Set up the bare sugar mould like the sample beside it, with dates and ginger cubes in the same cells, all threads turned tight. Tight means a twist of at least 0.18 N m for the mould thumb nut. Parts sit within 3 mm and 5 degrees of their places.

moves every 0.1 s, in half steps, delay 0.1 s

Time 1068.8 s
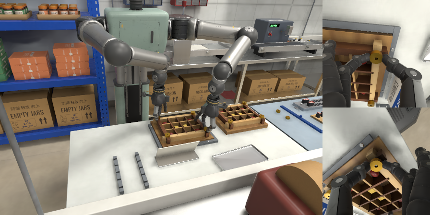C531 R503664498500600500525500597019t500481644i523579645m500517646r477578645e462562446 L566663473498600501528501404019t500519644i523419644m500482646r477420644e610558524

hold
hold
R497500500500512500500 L497498500500512500500
R499500502500524500500 L497500500500526500500
R499500502498526499500 L497500500500528500500
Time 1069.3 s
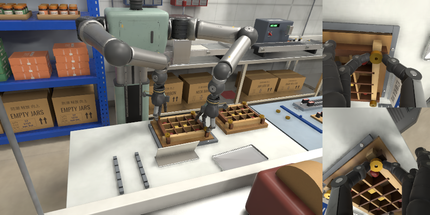C531 R503664498500600500531500595019t500481644i523579645m500517646r477578645e462562446 L566663473498600501521501402019t500519644i523419644m500482646r477420644e610558524

R497500500498522499500 L497500500500526500500
R497500500500514500500
L497498500500506500500
Lt500474488r500501500
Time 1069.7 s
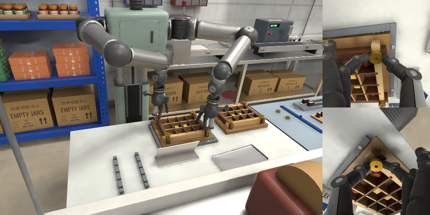C531 R503664498500600500542500591019t500481644i523579645m500518646r477578645e462564446 L566663473498600501508501400019t500519644i523419644m500482646r477420644e609558523

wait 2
Rt500514495m500478491 Lt500486495m500523490
Rt500499500m500499500 Lt500499500m500501500
Rm500500501 Lt500501500m500499500
Rt500499500m500499500
Rt500499500m500499500 Lt500501500
Rt500499500m500500499 L498500503t500501500m500501500
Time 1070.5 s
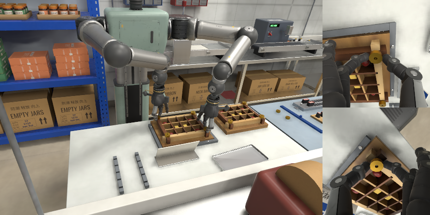C531 R503664498500600500543500590024t500479644i523579645m500520647r477578645e462564446 L566663473498600501507501400024t500521644i523419644m500479647r477421644e609558523

Rt500496500m500503499 Lt500505500i500499499m500497500r500498499
Rt500495499m500504499 Lt500507500i500489493m500495499r500489494
Rt500497500 Lt500508500i500487492m500494499r500483490
Ri500505497r500506497 Lt500504501i500487491m500495500r500484490
Ri500513492m500501501r500515492 Lt500500501i500488491m500498501r500488491
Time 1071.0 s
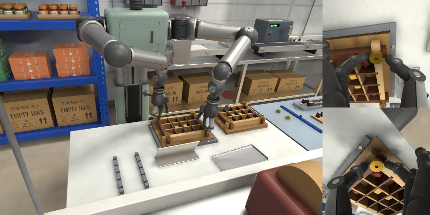C531 R503664498500600500543500590031t500475644i523579645m500524646r477578645e462564446 L566663473498600501507501400035t500527644i523409638m500475646r477408638e609558523

Rt500499501i500517490m500501501r500517490 Li500491493m500500501r500492494
Ri500513491r500515490 Li500494495
Ri500511492r500511492 Lr500497497
Ri500507494r500508494 Li500498499
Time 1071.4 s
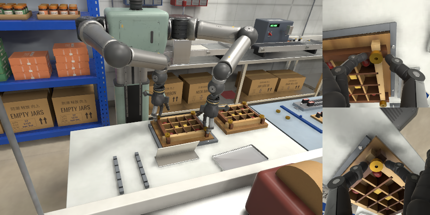C531 R503664498500600500543500590033t500474645i523595635m500525647r477596635e462564446 L566663473498600501507502400034t500527645i523399630m500475647r477398630e609558523

Ri500505496r500505496
Ri500502498
R499488502i500503497e501480498 L497488500
R499470502 L497468500i500499499m500501500
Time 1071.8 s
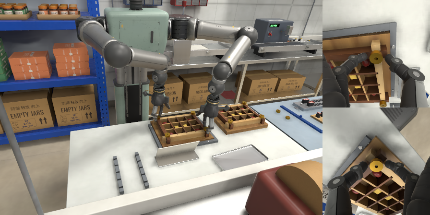C531 R503664498500600500543500590034t500474645i523600631m500525647r477602629e462564446 L566662473498600502507502400034t500526645i523398630m500474647r477398629e609558523

R492454497i500503497 L504452508498498499500m500501500
R484446488500498500500e484438491 L514444518498496499500
R475438477500492500500t500497500m500503500e472410487 L529438531498482499500t500503500m500497500
R466432465500480500500t500493500m500507500e455402487 L544430545500460497500t500507500m500493500
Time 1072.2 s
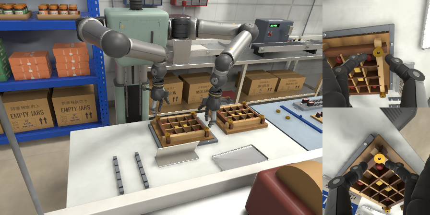C531 R501653496500600500541500591034t500474645i523600632m500525647r477602629e461554445 L569652476499600500510500401034t500526645i523399630m500475647r477398629e611554528

R461428459500474500500t500490500m500510500e432418481 L553428553500446497500t500510500m500490500e518474587
R457424454502472501500t500488500m500511500e419434478 L559426555501440496500t500512500m500489500e511472590
R459430455502474501500t500488500m500511500e421444482 L552432550501444496500t500512500m500489500e504480580
R467450466500480500500t500487500m500512500 L539450538502460497500t500513500m500488500e500480554
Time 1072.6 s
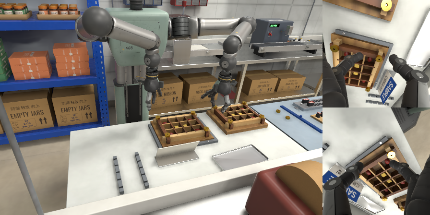C531 R493637486500600500523500597054t500464645i523600632m500536647r477602629e447535441 L582636487502600499549498413054t500536645i523399630m500464647r477398629e615549547

R476462475500486500500t500487500m500512500 L530462530501472498500t500513500m500488500e496476539
R481468479500492500500t500487500m500512500 L527466524501482498500t500513500m500488500e495470534
R482470480500496500500 L521470522e494472525
R485480487 L514478515500498500500e494480518
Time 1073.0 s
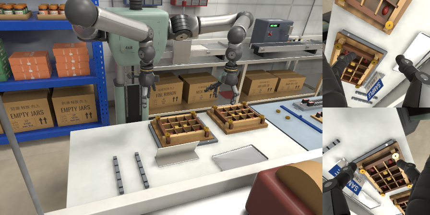C531 R488629480501600500514499599082t500449645i523600632m500550647r477602629e435528439 L589628493503600499565498424082t500551645i523399630m500450647r477398629e614545559

R491490496
Rm500501500
hold
hold
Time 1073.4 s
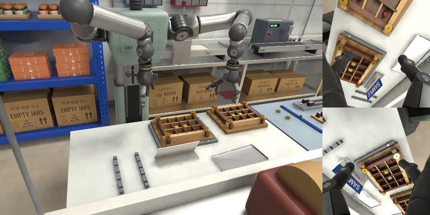C531 R487627479500600500513499599088t500446645i523600632m500552647r477602629e431526439 L591626495503600499565498424088t500554645i523399630m500448647r477398629e614543562

hold
hold
R496500502
hold
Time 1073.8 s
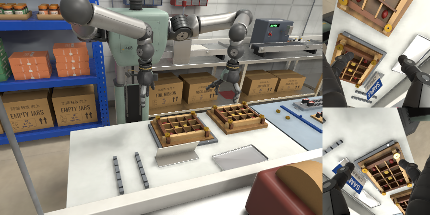C531 R487627479500600500513500599089t500446645i523600632m500552647r477602629e432526439 L591626495503600499565498424089t500554645i523399630m500448647r477398629e614542562

hold
hold
hold
hold
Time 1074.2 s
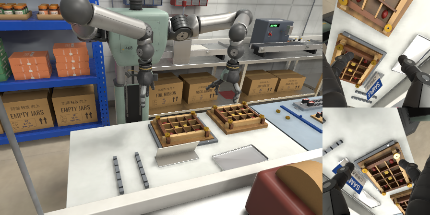C531 R487628479500600500513500599089t500446645i523600632m500552647r477602629e432526439 L591627495503600499565498424089t500554645i523399630m500448647r477398629e614542562

done
